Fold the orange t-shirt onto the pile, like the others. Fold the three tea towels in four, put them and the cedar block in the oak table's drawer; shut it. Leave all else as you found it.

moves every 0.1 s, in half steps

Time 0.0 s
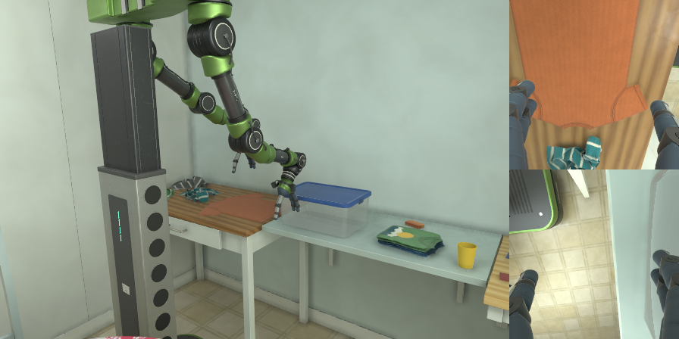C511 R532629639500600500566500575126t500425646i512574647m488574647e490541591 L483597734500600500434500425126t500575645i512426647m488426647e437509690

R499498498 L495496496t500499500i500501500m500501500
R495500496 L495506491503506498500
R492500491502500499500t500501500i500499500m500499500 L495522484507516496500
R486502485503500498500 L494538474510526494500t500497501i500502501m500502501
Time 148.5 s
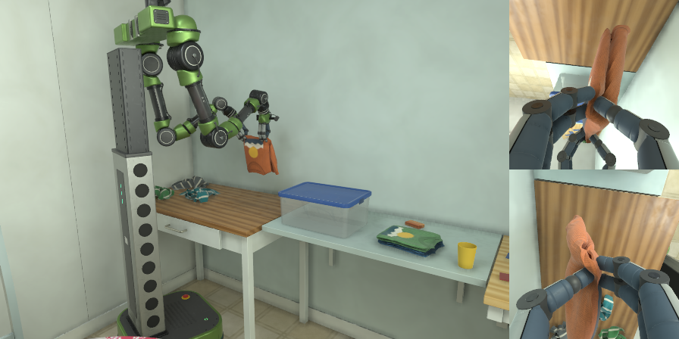C511 R513559746500600500456500410000t500493641i512510644m488510644e451547678 L485559767540587470559500580000t500508643i512492645m488491646e378552750

hold
L496494498
hold
hold
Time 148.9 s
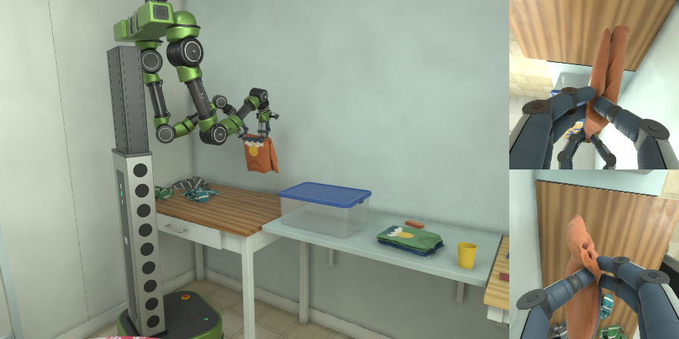C511 R513558746500600500456500410000t500493641i512510644m488510644e451544677 L485557767540587470559500581000t500508643i512492645m488491646e377549750

hold
hold
hold
L499498498
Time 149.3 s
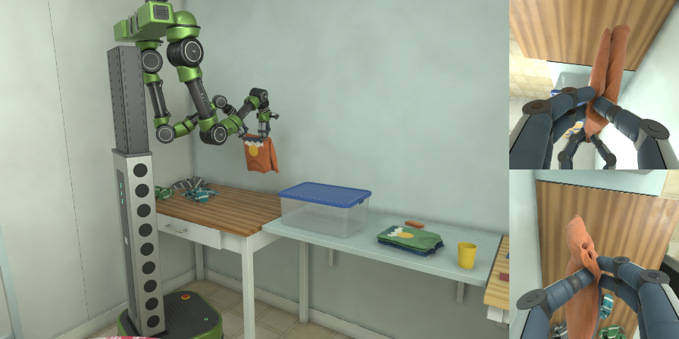C511 R513558746500600500456500410000t500493641i512510644m488510644e451544677 L484557767540586470559500581000t500508643i512492645m488491646e377549749

hold
hold
hold
hold
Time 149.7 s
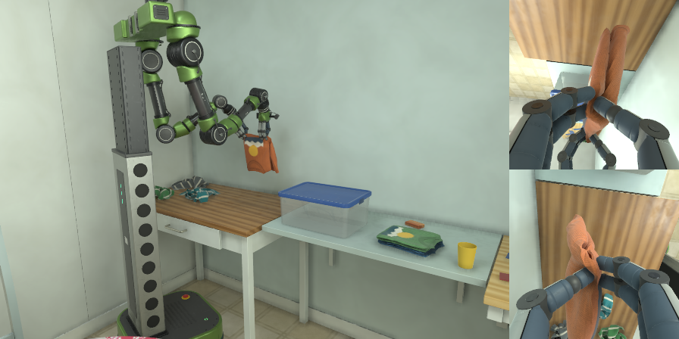C511 R513558746500600500456500410000t500493641i512510644m488510644e451544677 L485557767540587470559500581000t500508643i512492645m488491646e378549750

L497498499
hold
hold
hold
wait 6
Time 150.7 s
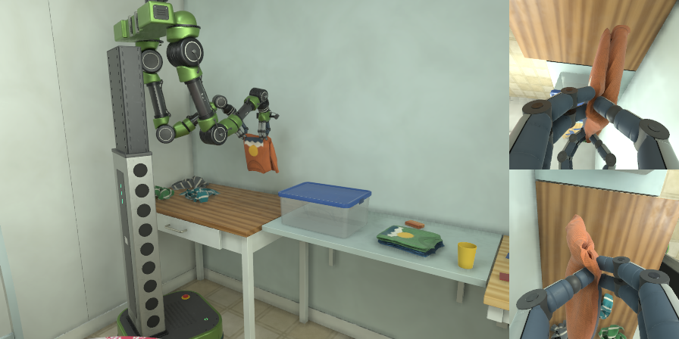C511 R513558746500600500456500410000t500493641i512510644m488510644e451544677 L485557767540587470559500581000t500508643i512492645m488491646e377549750

R503486482 L503486482500498500500
R511474463 L510474462
R516464449 L515462447
R520460444499498498500 L516460441500498500500
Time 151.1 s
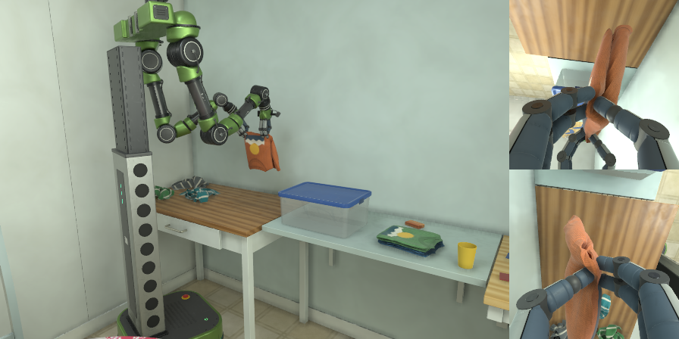C511 R515554741500600500456500410000t500493641i512510644m488510644e452544676 L486553761541587471559500581000t500508643i512492645m488491646e379549749

R519462442 L517460439
R518462445 L517462439500498500500
R518466445 L516468441500498500500
R518470445 L516472441
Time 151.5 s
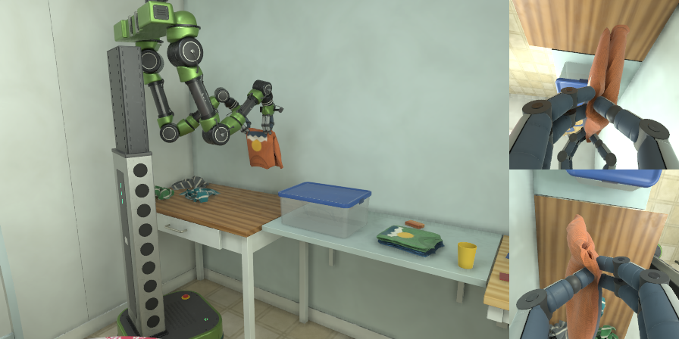C511 R518548731501600500457500410000t500493641i512510644m488510644e454544675 L490548752541587471558500582000t500508643i512492645m488491646e385548748

R518476445499498498500 L516478441500498500500
R517484443 L516482441
R517490443 L515488440500498500500
R519494442 L515494440500498500500
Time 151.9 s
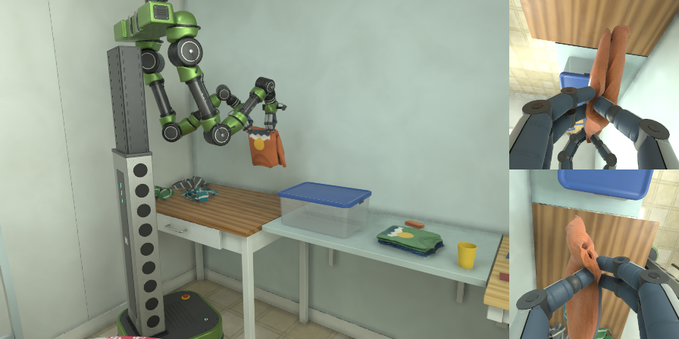C511 R521546723501600500458500409000t500493641i512510644m488510644e455544672 L492545743541587472557500582000t500508643i512492645m488491646e389547746

R519496442499498498500 L517496439
R519496442 L518498440500498500500
R517498443 L518496440
R517498443 L515496440499498498500
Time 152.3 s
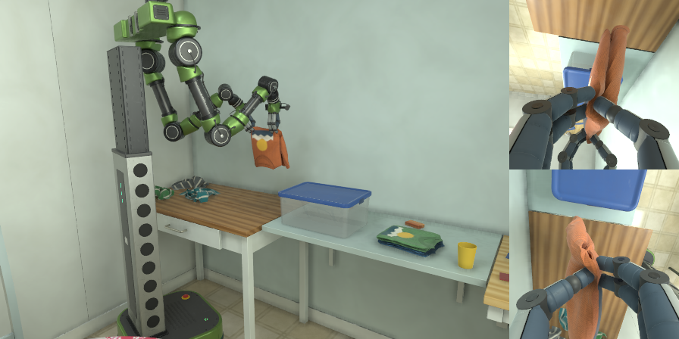C511 R525545713502600500459500409000t500493641i512510644m488510644e456544669 L496545732541587472556500583000t500508643i512492645m488491646e392546743

R517498443 L515496440
R519496442497498499500 L515498440500496500500
R519496442 L516498441
R520496444 L517498439
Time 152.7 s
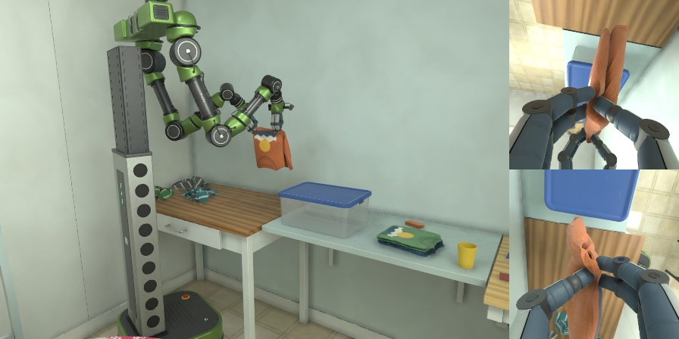C511 R529545703502600499459500409000t500493641i512510644m488510644e457544666 L499545722542587473554500584000t500508643i512492645m488491646e396545740

R519498442499498498500 L517498439502498499500
R519498442 L517496439501498497500
R517498443 L515496440
R517498443499498498500 L515496440499498498500
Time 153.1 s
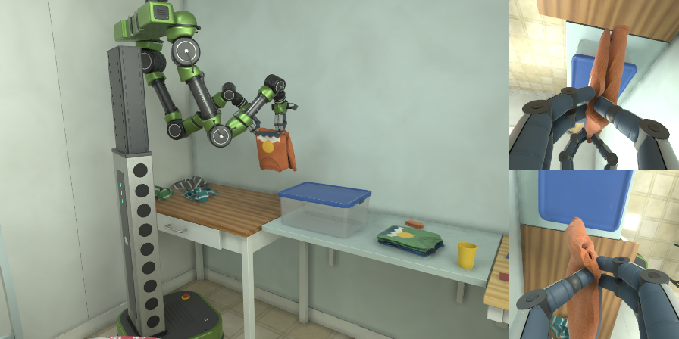C511 R532545694503600499460500408000t500493641i512510644m488510644e459544663 L502545712543587474553499585000t500508643i512492645m488491646e399543735

R517496443 L515498440
R519496442 L515498440500498500500
R519496442 L517498439500498500500
R519498442499498498500 L517498439
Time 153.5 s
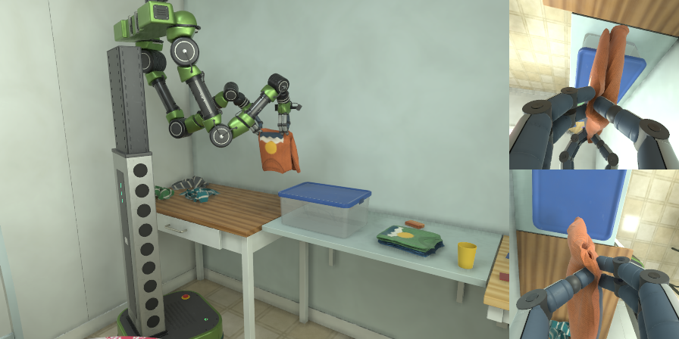C511 R536545684503600498461500408000t500493641i512510644m488510644e460544660 L506545702543587475552499585000t500508643i512492645m488491646e403541731

R519498442 L517498439500496500500
R519498442 L517498439
R518498440 L517496439
R518498440499498498500 L516496437499498498500
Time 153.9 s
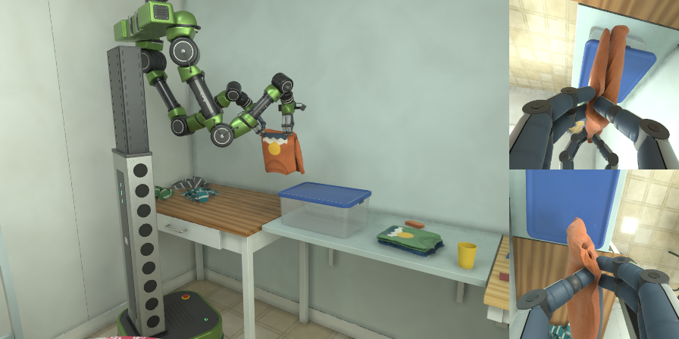C511 R539545674504600498462500408000t500493641i512510644m488510644e463543656 L509545692543587476551499586000t500508643i512492645m488491646e408538725

R518496440 L516498437
R518496440 L516498437499498498500
R521496441499498498500 L516498437500498500500
R520498439 L517496439
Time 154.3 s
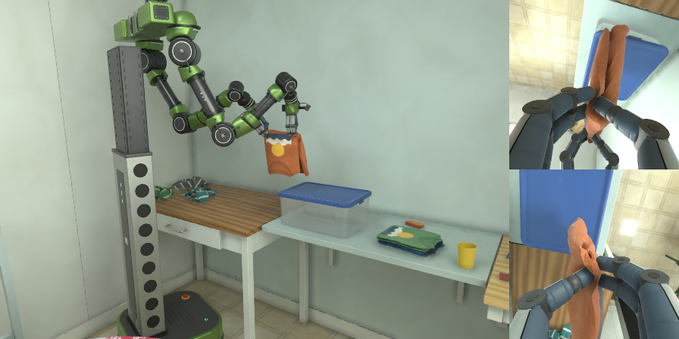C511 R543545664504600498463500407000t500493641i512510644m488510644e465542653 L512545681544587476550499587000t500508643i512492645m488491646e411534720

R520498439 L516498437500498500500
R517498443 L515498440
R513498460 L509498457
R506498478
